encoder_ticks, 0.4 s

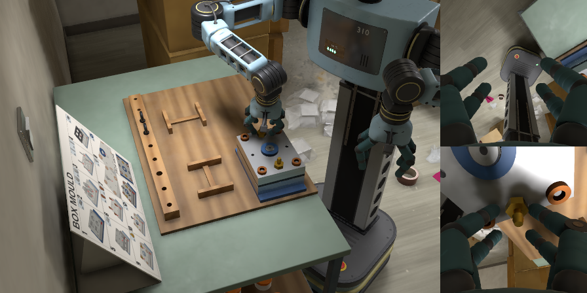R joints 91 28 -93 106 -80 102 -47, 371 -92 114, -21 -21 -95, 59 -80 5, 32, tips 18 -23 131, 19 25 131, -19 23 131, -19 -23 131. L joints 112 66 -91 111 -74 104 -20, 420 279 246, -1 0 -100, 39 -92 0, 61, tips 19 39 131, 19 -39 131, -19 -38 131, -19 38 131. Torso joints 728. Base. Camera 1219 568 1037, -52 -51 -68, -68 73 -4
3088,2362,987,3257,1135,3204,1517,32,18,-23,131,19,25,131,-19,23,131,-19,-23,131,3319,2797,1012,3311,1201,3234,1819,61,19,39,131,19,-39,131,-19,-38,131,-19,38,131,728,0,0,2048

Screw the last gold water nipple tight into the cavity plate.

3161,2366,920,3369,1003,3167,921,28,18,-21,131,19,21,131,-19,21,131,-19,-21,131,3295,2796,1041,3310,1196,3244,1822,61,19,39,131,19,-39,131,-19,-38,131,-19,38,131,727,0,0,2048
